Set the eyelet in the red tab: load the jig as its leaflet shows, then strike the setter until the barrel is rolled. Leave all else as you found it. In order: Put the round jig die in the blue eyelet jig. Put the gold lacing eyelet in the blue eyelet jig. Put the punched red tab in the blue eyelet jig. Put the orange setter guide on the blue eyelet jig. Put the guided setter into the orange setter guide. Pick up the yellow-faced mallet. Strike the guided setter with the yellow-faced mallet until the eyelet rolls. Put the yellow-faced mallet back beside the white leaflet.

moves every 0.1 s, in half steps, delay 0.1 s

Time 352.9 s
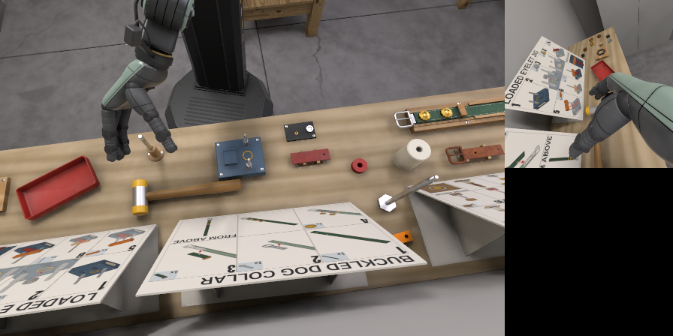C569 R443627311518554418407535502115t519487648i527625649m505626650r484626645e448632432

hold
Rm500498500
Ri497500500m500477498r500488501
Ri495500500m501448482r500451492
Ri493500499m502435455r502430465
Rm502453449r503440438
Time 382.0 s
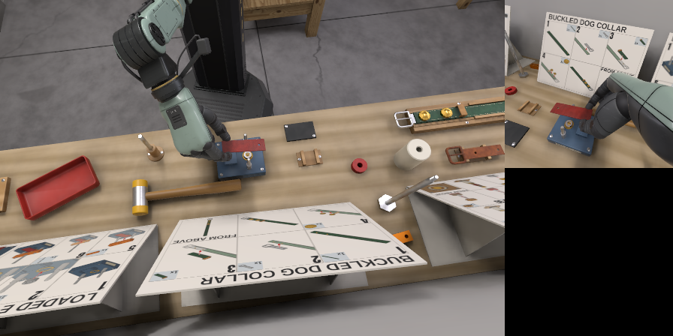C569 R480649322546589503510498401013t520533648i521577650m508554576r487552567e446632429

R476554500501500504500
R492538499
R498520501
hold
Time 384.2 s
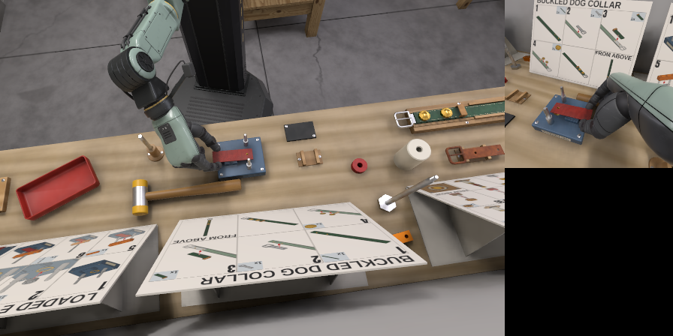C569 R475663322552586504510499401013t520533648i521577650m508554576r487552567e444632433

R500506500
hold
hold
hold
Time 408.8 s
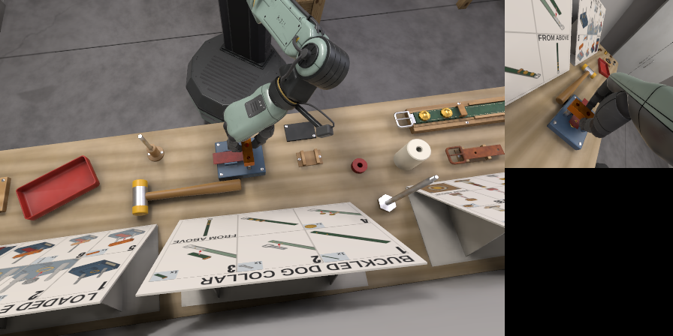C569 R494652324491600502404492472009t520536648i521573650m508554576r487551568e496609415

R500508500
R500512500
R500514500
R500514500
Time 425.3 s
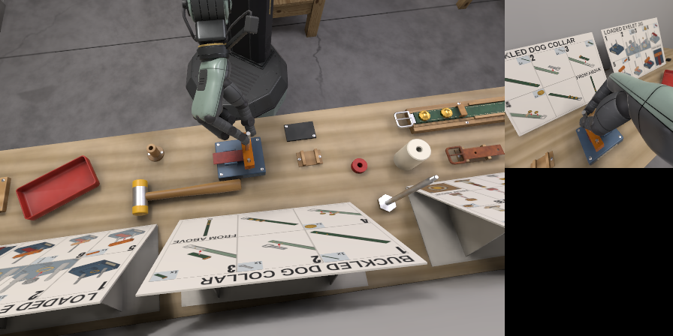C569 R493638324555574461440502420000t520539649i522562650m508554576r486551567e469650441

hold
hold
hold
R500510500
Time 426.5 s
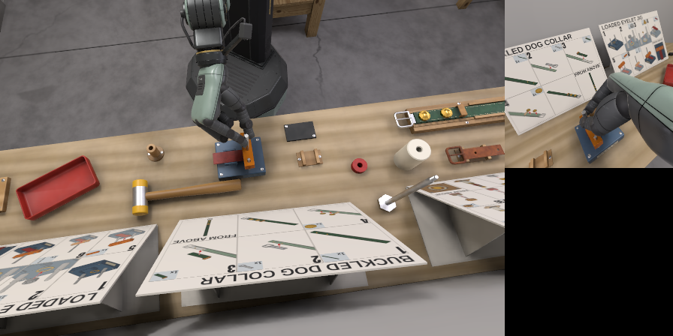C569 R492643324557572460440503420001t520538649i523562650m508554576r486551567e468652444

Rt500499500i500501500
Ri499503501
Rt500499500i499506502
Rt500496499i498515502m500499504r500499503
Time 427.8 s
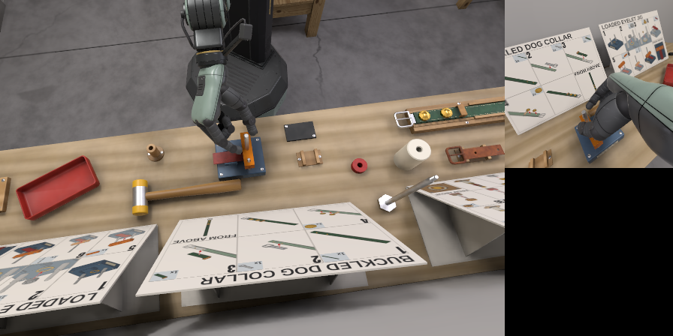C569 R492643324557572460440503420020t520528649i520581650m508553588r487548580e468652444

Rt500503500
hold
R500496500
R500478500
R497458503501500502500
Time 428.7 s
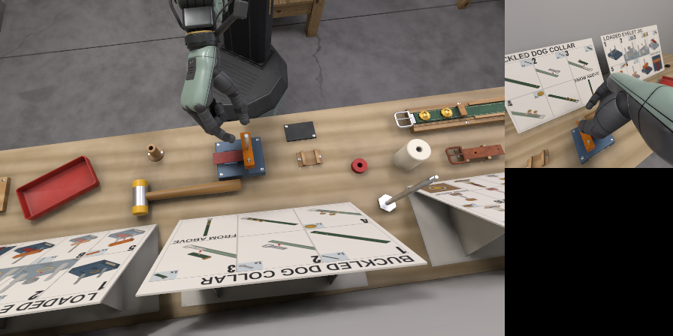C569 R488632327553577464445499417016t520532649i520581650m508553590r487548580e467649440

R462480527507484520500
R473486521506488516500
R485494510502492509500
hold
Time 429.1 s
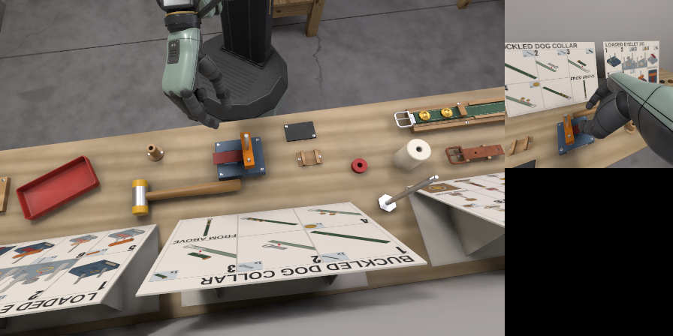C569 R480629333545585472454495411016t520532649i520581650m508553590r487548580e463646437

hold
hold
R501504502
R501516502e502518499
R500534500e500534497
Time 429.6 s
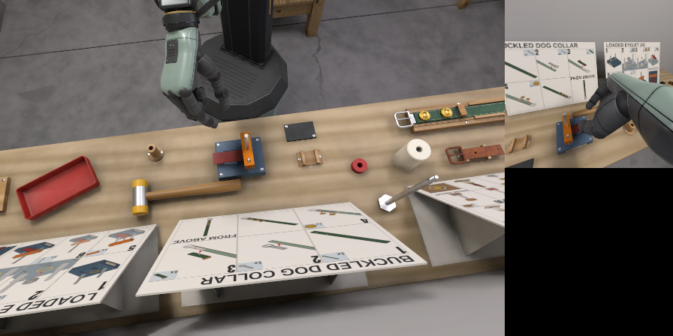C569 R479629333545585473455495411016t520532649i520581650m508553590r487548580e463646437

R499544498e500542500
R499544498e501542502
R500538500e502540499
R501524502e502528496
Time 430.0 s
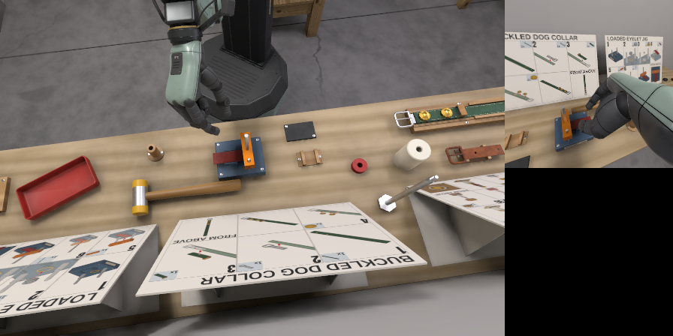C569 R479638333545585473455495411016t520532649i520581650m508553590r487548580e463655437

hold
hold
hold
hold
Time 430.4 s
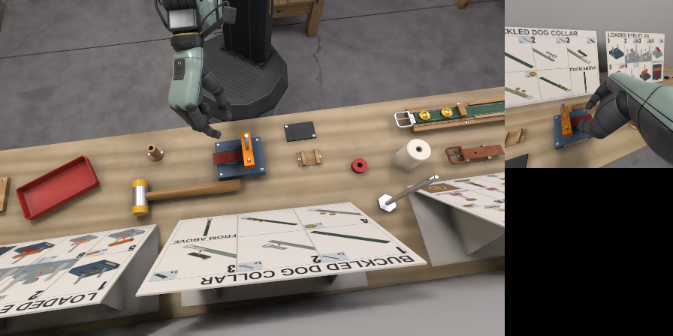C569 R480641333545585473455495411016t520532649i520581650m508553590r487548580e463659436

hold
Rt499499500i500501500
Rt499492502i500510502m499501507
Rt499477502i503525502m498512535
Rt500464500i507534500m498542554
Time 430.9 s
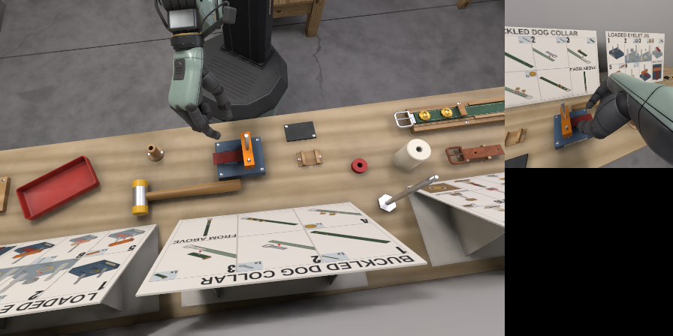C569 R480641333545585473455495411024t519527650i520587652m508553594r487548580e463659436

Rt501469499i506529498m499565549
Rt501477497i508521497m502555525
Rt500489497m502535505
Ri503504499m502515500
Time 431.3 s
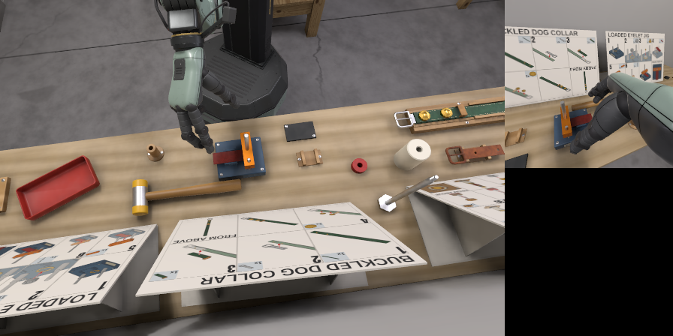C569 R480641333545585473455495411109t520491649i529623650m507615650r487548580e463659436

hold
hold
R491502492501496504500t500507502i500498501m500497500
R481506484502492509500t500510502i500494501m500493500
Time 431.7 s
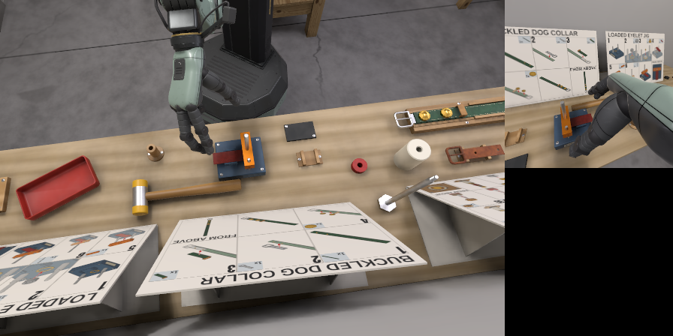C569 R479641333544585473455495411115t519488647i531625649m508626650r487548580e463659436

R472508477502490509500t500513501i500491500m500490500
R468510472503488510500t500512500i500490500m500490500
R463510469505486515500t500509500i500490500m500490500
R459510464503484516500t500509500i500490500m500489500
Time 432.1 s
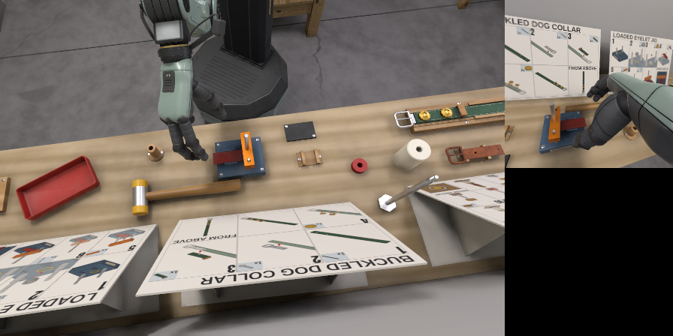C569 R473643327539590479464494407092t519503649i531613650m508614650r487548580e460655433

R457512463503482516500t500510500i500490500m500489500
R457512463503482516500t500511500i500490500m500489500
R457512463503484516500t500510500i500489500m500489500
R459512464503484516500t500509500i500489500m500489500
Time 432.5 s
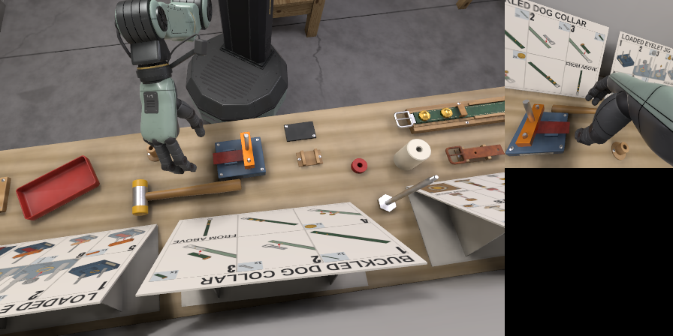C569 R463646319530594487478494403067t519515649i531601650m508601650r487548580e455648426

R459512464503484519500t500509500i500489500m500489500
R457512463503484519500t500508500i500495500m500495500
R457512463503482516500t500502500i500495500m500495500
R457512463503482516500t500503500i500496500m500496500
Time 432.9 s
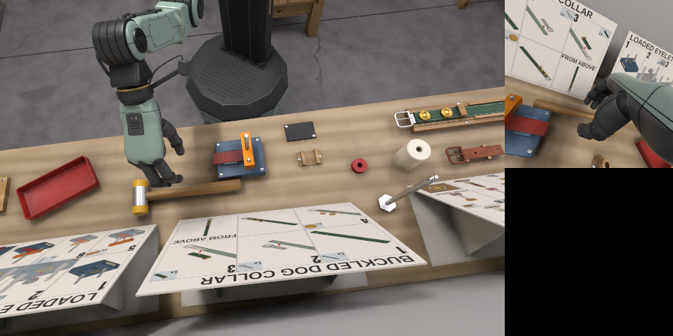C569 R453650311519598494492495400046t519525649i531589650m508590650r487548580e451640420

R459512464502484517500t500502499m500497499
R459514464502484517500t500501500m500499500
R462514464503484516500t500501500m500499500
R464516467502486514500
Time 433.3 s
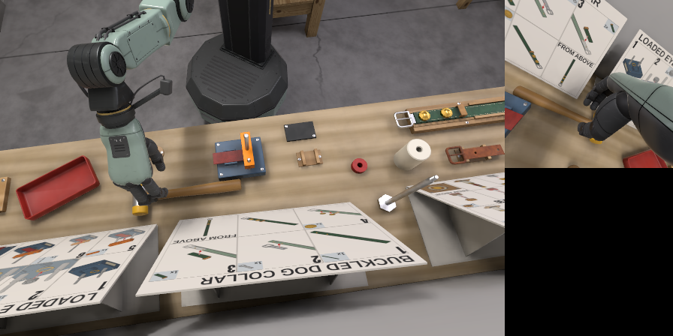C569 R444653303507600499507498400040t519526649i530586650m508586650r487548580e447629414

R474524475502490511500
R484530487501494507500
R493528495498496504500
R497522497
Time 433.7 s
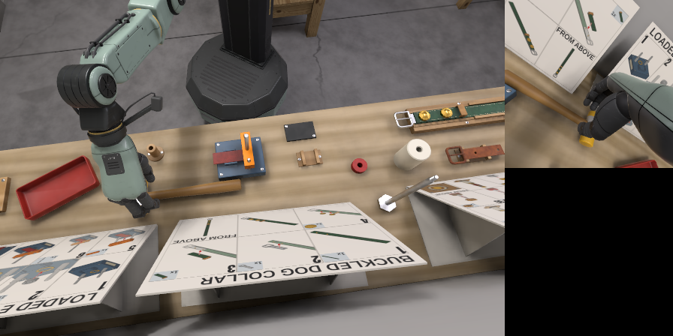C569 R438658299500600501514501401040t519527649i530586650m508585650r487548580e444620410

R500512500
R500504500
hold
hold
hold
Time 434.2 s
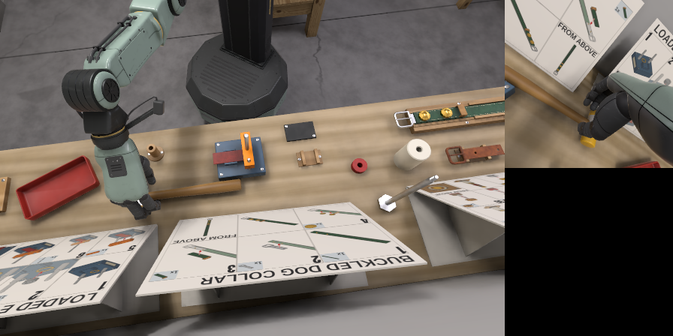C569 R438660298500600500514500401040t519527649i530586650m508585650r487548580e444621410

R500512500
R500524500
R501528502
R500526500
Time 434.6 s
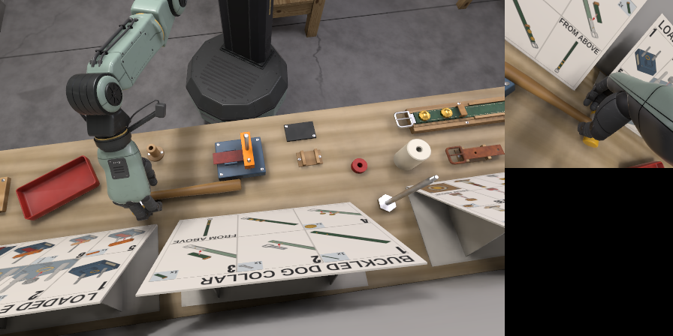C569 R438664298500600500514500401040t519527649i530586650m508585650r487548580e444622411

R500524500
R500520500
R500510500
hold
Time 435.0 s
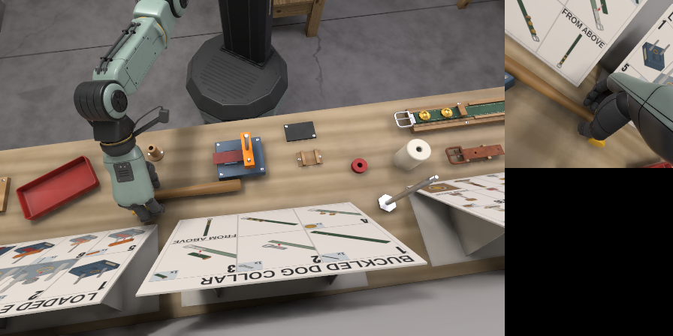C569 R438669298500600500514500401040t519527649i530586650m508585650r487548580e445624411

R500500500t500502500i500497500m500498500
Rt500505500i500494500m500495500
Rt500505500i500494500
Rt500505500i500494500m500495500
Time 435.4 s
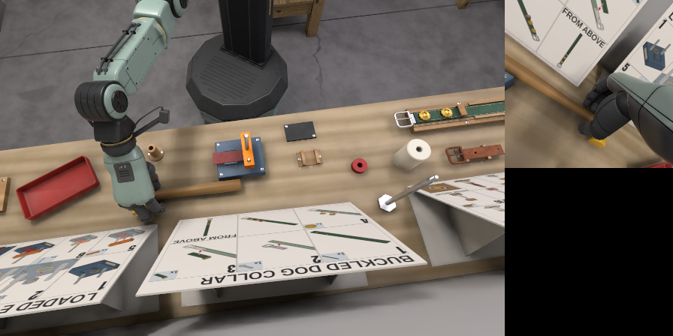C569 R438669298500600500514500401033t520530649i530582650m508582650r487548580e445624411

Rt500505500i500494500m500495500
Rt500505500i500494500m500495500
Rt500505500i500494500m500495500
Rt500500499i500494500m500495500
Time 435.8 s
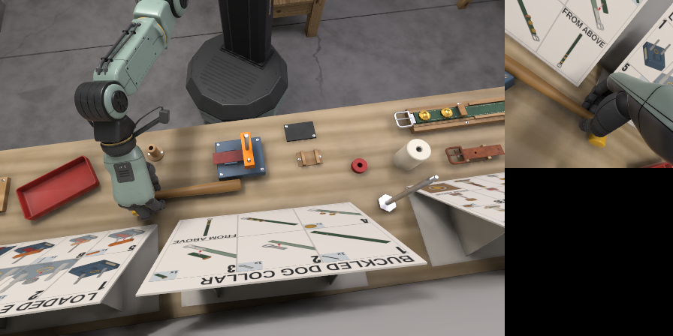C569 R438669298500600500514500401021t520535649i531574650m508576650r487548580e445624411

Rt500499500i500494500m500495500
Ri500499499m500495500
Rt500501500i500497499m500499500
R500500503t501513497i499493498m500496498r500500499
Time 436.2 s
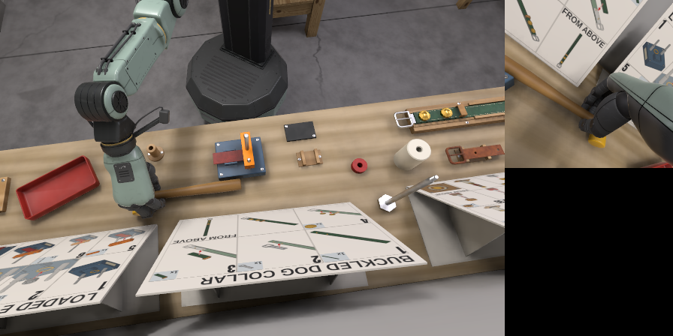C569 R438669298500600500514500401019t520533649i531571650m508571650r487548580e445624411

Rt502523493i498487496m499492495r500500496
Rt503530490i497483494m499487494
Rr500500496
Rt503529490i497483494r500500497
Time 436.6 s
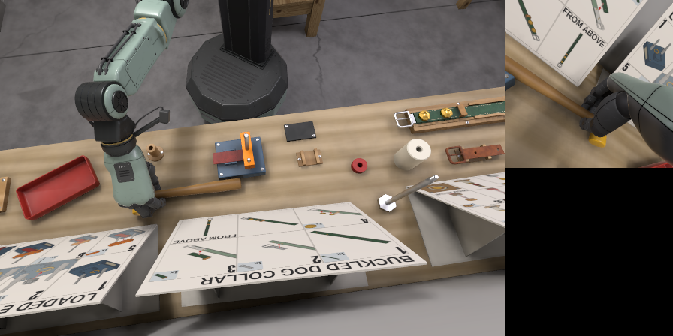C569 R438669298500600500514500401015t520537648i531570650m508571649r487548576e445624412

Rm499487494r500500497
Rr500501497
Rr500501497
hold
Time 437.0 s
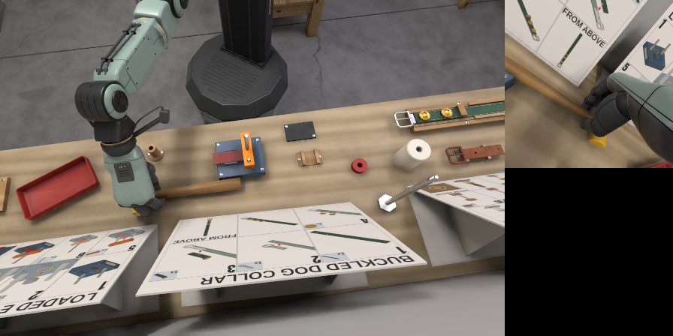C569 R438669298500600500514500401014t519536649i532570651m508570649r487549572e445624412

Rt503529489r500501497
hold
hold
Rr500501498
hold
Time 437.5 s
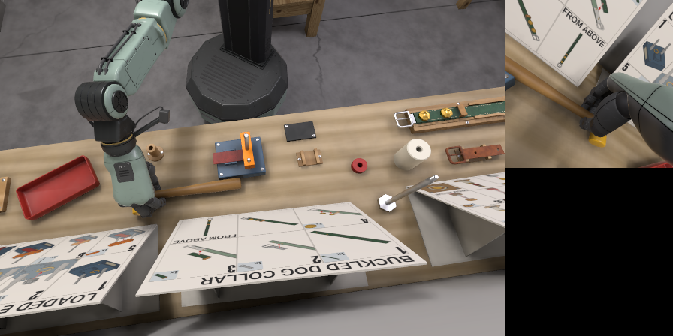C569 R438669299500600500514500401014t520537648i532570651m508570649r487551568e445624412

hold
R500480500
R497460500
R489434499
R480420504500498500500
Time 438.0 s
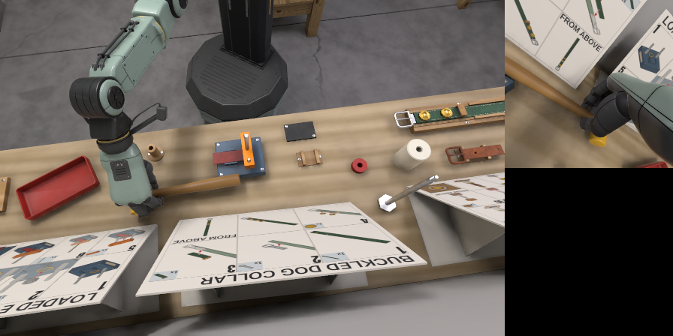C569 R438664298500600500514500401014t519537648i532570651m508571650r487551567e444623411

R470430518500486500500
R465456536500472500500
R467478544500466500500
R469492547500464500500
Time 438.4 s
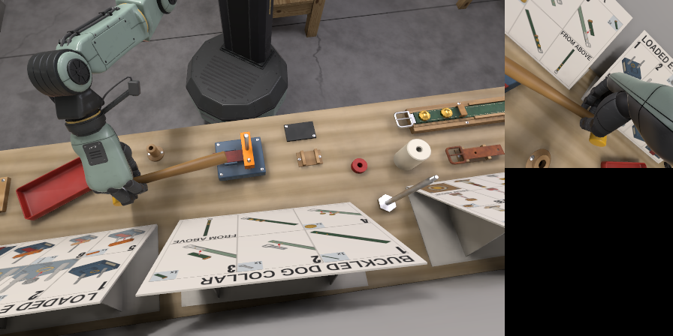C569 R431652303500600499528499404014t519537648i532570651m508571650r487551567e439620411

R471498549500464500500
R472498550502464499500
R472498550503464500500
R469498550501464502500
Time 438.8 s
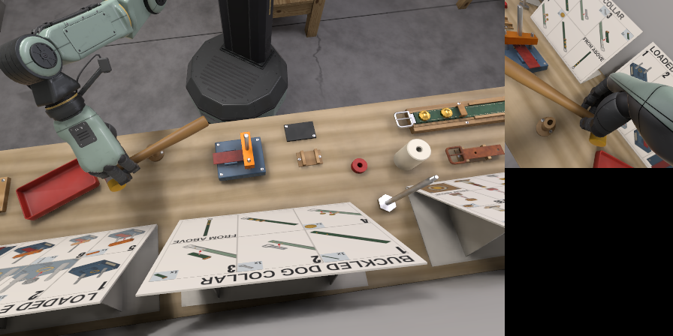C569 R425652314500600499553499415014t519537648i532570651m508571650r487551567e432622414

R471498549502464499500
R471496549502464499500
R471496549502464499500
R472502548502464499500
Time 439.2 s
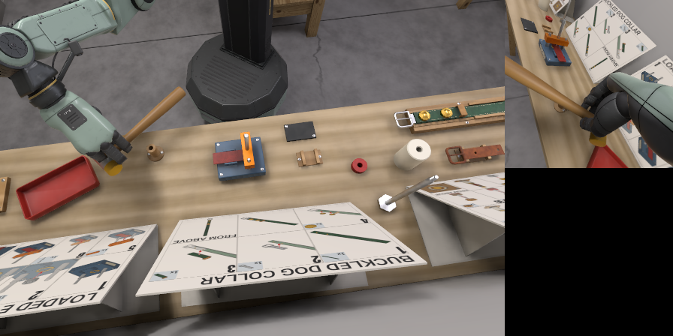C569 R418652325500600499574500433014t519537648i532570651m508571650r487551567e425622416

R477528541500470500500t505529489i496483493r500501500
R484552530500476500500
R492562518
R497556505
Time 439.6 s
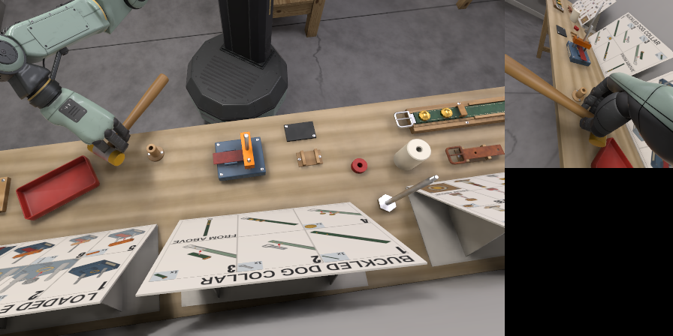C569 R413660332500600499586499450014t519537648i531570651m508571650r487552567e421622419

R501542502
R501524502
R501510502
hold
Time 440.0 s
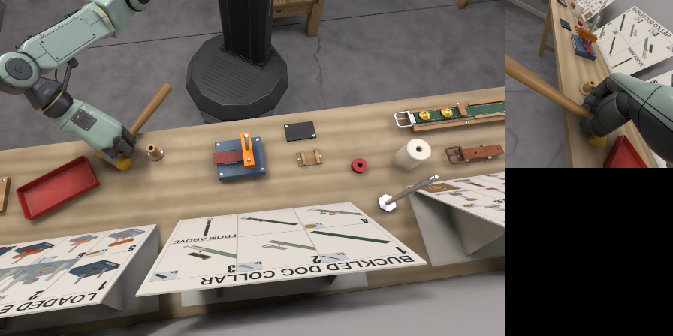C569 R413669333500600500586499450014t519537648i531570651m508571650r487552567e421625420

hold
R500500500t503522493i498487495m500490495
Rt501508499i499496499m500497499
Rt499500500i500501500m500501500
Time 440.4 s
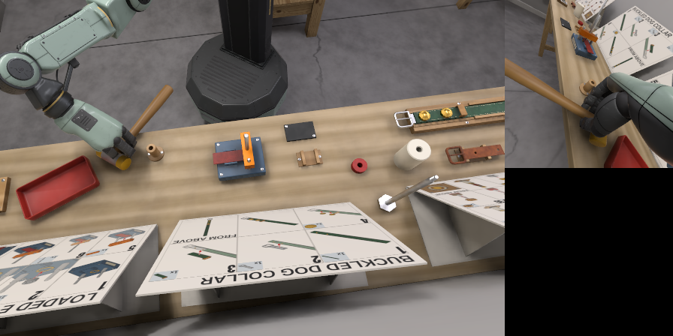C569 R413669333500600499586499450015t519536648i531570651m508571649r487552567e421625420

Rt500500499
Rt500500499i500501500m500501500
Rt500500499m500501500
Rt500498500i500503500m500503500
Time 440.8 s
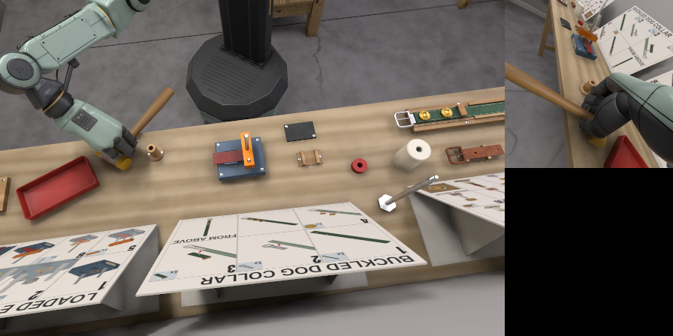C569 R413669333500600499586499450019t519534648i531572651m508573650r487552567e421625420

Rt500494500i500509499m500507499r500498503
Rt500491500i499512499m500510500r500497507
Ri500510499m500509500r500497508
Rt500497500r500498508
